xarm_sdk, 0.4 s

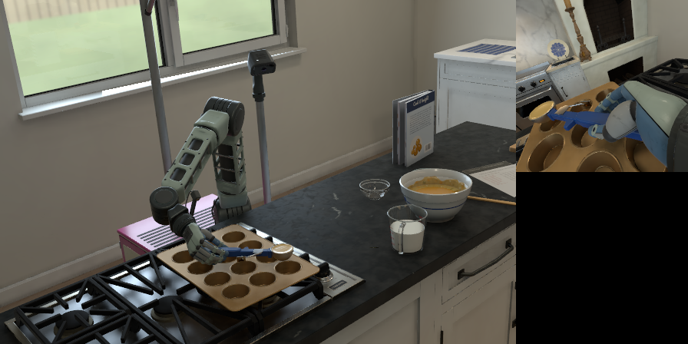R 794 -481 1021, 58 60 -55, 73 -68 3, 19, tips 11 20 105, 17 52 106, 3 52 105, -10 46 101, -23 47 92. Camera 2001 -1278 1780, -74 57 -36, 63 77 -8
arm.set_servo_cartesian([793.8, -480.8, 1021.2, 177.1, -56.9, 49.4])
arm.set_gripper_position(203)
arm.move_thumb(11.5, 20.0, 104.9)
arm.move_index(16.8, 51.6, 105.7)
arm.move_middle(2.7, 52.1, 105.3)
arm.move_ring(-10.5, 46.3, 101.3)
arm.move_little(-23.3, 46.8, 91.8)

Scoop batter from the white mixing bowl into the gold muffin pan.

arm.set_servo_cartesian([794.4, -479.9, 1022.5, 177.1, -57.1, 49.4])
arm.set_gripper_position(48)
arm.move_thumb(14.4, 40.1, 99.8)
arm.move_index(16.7, 37.7, 100.5)
arm.move_middle(3.6, 47.9, 103.5)
arm.move_ring(-10.5, 46.7, 101.4)
arm.move_little(-23.3, 47.4, 91.8)
